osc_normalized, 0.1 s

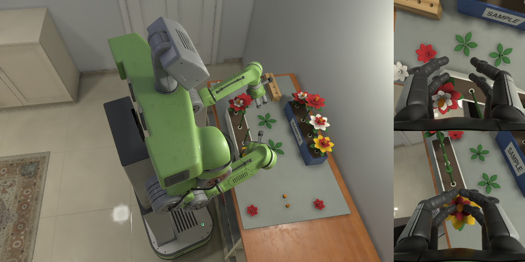R 405 -50 210, 31 54 -78, 87 -50 0, 0, tips 18 -9 145, 18 6 144, -18 14 146, -18 -14 146. L 566 184 215, 34 -1 -94, -4 -100 0, 40, tips 18 28 147, 18 -28 147, -18 -28 147, -18 28 147. Base. Camera -101 -500 1314, 22 48 -85, 92 -39 2

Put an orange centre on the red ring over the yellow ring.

[0.000, 0.000, 0.000, 0.000, 0.000, 0.000, 0.63, 0.000, -0.029, -0.001, 0.000, 0.034, -0.001, 0.000, 0.026, 0.000, 0.000, -0.032, 0.000, 0.000, 0.000, 0.000, 0.000, 0.000, 0.000, 0.38, 0.000, 0.000, 0.000, 0.000, 0.000, 0.000, 0.000, 0.000, 0.000, 0.000, 0.000, 0.000, 0.000, 0.000, 0.000]
